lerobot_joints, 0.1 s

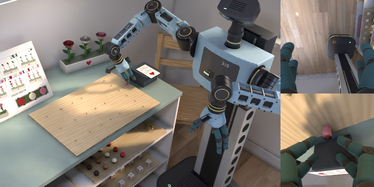R joints 63 105 -93 107 -80 89 -69, 194 -485 856, -47 19 -86, -38 -92 0, 33, tips 19 -24 131, 19 25 131, -19 24 131, -19 -24 131. L joints 125 53 -106 103 -67 98 -42, 447 233 1110, 0 0 -100, 0 -100 0, 112, tips 19 66 131, 19 -66 131, -19 -66 131, -19 66 131. Torso joints 689. Base. Camera 1309 738 2012, -56 -57 -61, -75 66 8
{"right_j1.pos": 63.3, "right_j2.pos": 105.3, "right_j3.pos": -92.6, "right_j4.pos": 107.2, "right_j5.pos": -79.7, "right_j6.pos": 88.7, "right_j7.pos": -68.7, "right_grip.pos": 29, "right_thumb_x.pos": 18.6, "right_thumb_y.pos": -24.1, "right_thumb_z.pos": 131.1, "right_index_x.pos": 18.6, "right_index_y.pos": 25.0, "right_index_z.pos": 130.9, "right_middle_x.pos": -18.6, "right_middle_y.pos": 24.3, "right_middle_z.pos": 130.9, "right_ring_x.pos": -18.6, "right_ring_y.pos": -24.2, "right_ring_z.pos": 130.9, "left_j1.pos": 125.1, "left_j2.pos": 53.3, "left_j3.pos": -105.8, "left_j4.pos": 102.7, "left_j5.pos": -67.1, "left_j6.pos": 98.1, "left_j7.pos": -41.9, "left_grip.pos": 100, "left_thumb_x.pos": 18.6, "left_thumb_y.pos": 66.1, "left_thumb_z.pos": 131.0, "left_index_x.pos": 18.6, "left_index_y.pos": -66.1, "left_index_z.pos": 131.0, "left_middle_x.pos": -18.6, "left_middle_y.pos": -66.1, "left_middle_z.pos": 131.0, "left_ring_x.pos": -18.6, "left_ring_y.pos": 66.1, "left_ring_z.pos": 131.0, "t1.pos": 688.7, "forward.pos": 0.0, "left.pos": 0.0, "turn_left.pos": 0.0}

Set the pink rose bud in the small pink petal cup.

{"right_j1.pos": 62.8, "right_j2.pos": 105.0, "right_j3.pos": -93.3, "right_j4.pos": 107.1, "right_j5.pos": -79.9, "right_j6.pos": 87.3, "right_j7.pos": -68.7, "right_grip.pos": 24, "right_thumb_x.pos": 18.6, "right_thumb_y.pos": -20.9, "right_thumb_z.pos": 130.3, "right_index_x.pos": 18.6, "right_index_y.pos": 21.9, "right_index_z.pos": 130.2, "right_middle_x.pos": -18.6, "right_middle_y.pos": 21.4, "right_middle_z.pos": 130.2, "right_ring_x.pos": -18.6, "right_ring_y.pos": -21.4, "right_ring_z.pos": 130.1, "left_j1.pos": 125.1, "left_j2.pos": 53.3, "left_j3.pos": -105.8, "left_j4.pos": 102.7, "left_j5.pos": -67.1, "left_j6.pos": 98.1, "left_j7.pos": -41.9, "left_grip.pos": 100, "left_thumb_x.pos": 18.6, "left_thumb_y.pos": 66.1, "left_thumb_z.pos": 131.0, "left_index_x.pos": 18.6, "left_index_y.pos": -66.1, "left_index_z.pos": 131.0, "left_middle_x.pos": -18.6, "left_middle_y.pos": -66.1, "left_middle_z.pos": 131.0, "left_ring_x.pos": -18.6, "left_ring_y.pos": 66.1, "left_ring_z.pos": 131.0, "t1.pos": 688.7, "forward.pos": 0.2, "left.pos": 0.1, "turn_left.pos": 0.0}
